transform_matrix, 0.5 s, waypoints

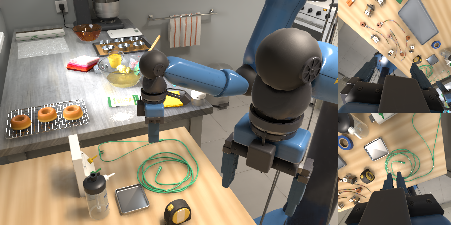R 425 -447 998, 2 -2 -100, -77 -64 0, 14. L 633 -78 1168, 0 0 -100, 0 -100 0, 94. Camera 1007 0 1536, -70 -47 -53, -56 83 0
right matrix: 0.635 -0.772 0.022 0.425 -0.772 -0.635 -0.024 -0.447 0.032 -0.002 -0.999 0.998; gripper: 0.014
left matrix: 1.000 0.000 0.000 0.633 0.000 -1.000 0.001 -0.078 0.000 -0.001 -1.000 1.168; gripper: 0.094

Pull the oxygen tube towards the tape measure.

right matrix: 0.432 -0.902 0.002 0.430 -0.902 -0.432 0.003 -0.417 -0.002 -0.003 -1.000 0.898
left matrix: 1.000 0.000 0.000 0.633 0.000 -1.000 0.000 -0.079 0.000 0.000 -1.000 1.168
